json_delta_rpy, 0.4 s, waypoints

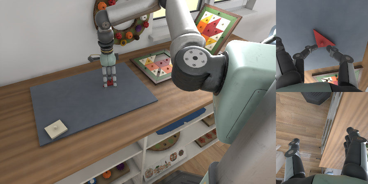R 424 -139 247, -1 -1 -100, 47 88 -1, 126, tips 0 -75 145, 23 74 147, 0 74 147, -23 74 147. L 319 612 60, 1 -1 -100, 92 39 0, 23, tips 0 21 145, 23 -102 129, 0 -19 147, -23 -100 132. Base. Camera -406 294 646, 73 16 -67, 24 -97 3

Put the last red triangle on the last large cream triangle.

{"right": {"position": {"x": 0.0, "y": 0.2, "z": 0.0}, "middle": {"middle_x": 0.0, "middle_y": -0.1, "middle_z": 0.0}, "ring": {"ring_x": 0.0, "ring_y": -0.1, "ring_z": 0.0}}, "left": {"position": {"x": 2.2, "y": -2.6, "z": -23.8}, "thumb": {"thumb_x": 0.0, "thumb_y": -0.6, "thumb_z": 0.0}, "index": {"index_x": 0.0, "index_y": 0.8, "index_z": 0.3}, "middle": {"middle_x": 0.0, "middle_y": 1.1, "middle_z": 0.0}, "ring": {"ring_x": 0.0, "ring_y": -3.1, "ring_z": -3.0}}, "base": {"forward": 0.0, "left": 0.1, "turn_left": 0.0}}
